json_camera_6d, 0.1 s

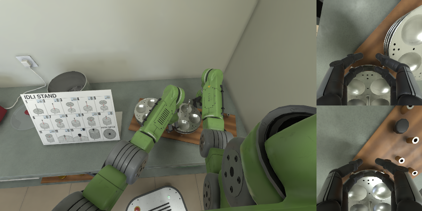R 250 17 873, 4 56 83, 48 72 -50, 28, tips 18 -22 147, 18 22 147, -18 22 147, -18 -22 147. L 53 107 812, -3 59 81, -49 -72 50, 28, tips 18 22 146, 18 -22 146, -18 -22 146, -18 22 146. Base. Camera 806, 0 -57 -82
{"right": {"position": [0.250, 0.017, 0.873], "rotation": [0.874, -0.420, 0.243, 0.484, 0.716, -0.504], "gripper": 0.028, "thumb": [0.018, -0.022, 0.147], "index": [0.018, 0.022, 0.147], "middle": [-0.018, 0.022, 0.147], "ring": [-0.018, -0.022, 0.147]}, "left": {"position": [0.053, 0.107, 0.812], "rotation": [-0.872, 0.378, -0.310, -0.487, -0.718, 0.498], "gripper": 0.028, "thumb": [0.018, 0.022, 0.146], "index": [0.018, -0.022, 0.146], "middle": [-0.018, -0.022, 0.146], "ring": [-0.018, 0.022, 0.146]}, "base": [0.000, 0.000, 0.000]}

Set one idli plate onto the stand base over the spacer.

{"right": {"position": [0.249, 0.018, 0.874], "rotation": [0.875, -0.417, 0.245, 0.483, 0.719, -0.500], "gripper": 0.028, "thumb": [0.018, -0.022, 0.147], "index": [0.018, 0.022, 0.147], "middle": [-0.018, 0.020, 0.146], "ring": [-0.018, -0.020, 0.146]}, "left": {"position": [0.056, 0.107, 0.813], "rotation": [-0.874, 0.381, -0.303, -0.486, -0.720, 0.496], "gripper": 0.028, "thumb": [0.018, 0.022, 0.146], "index": [0.018, -0.022, 0.147], "middle": [-0.018, -0.020, 0.146], "ring": [-0.018, 0.020, 0.146]}, "base": [0.000, 0.000, 0.000]}
